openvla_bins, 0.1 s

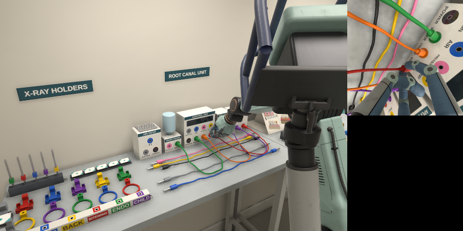R 212 100 1141, -27 55 79, -38 -82 44, 19, tips 0 28 102, 12 1 145, -13 1 145. Base. Camera 553, -2 -93 -36

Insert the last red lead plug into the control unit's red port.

127 129 130 128 128 129 8 128 128 128 128 128 128 128 128 128 128 128 128
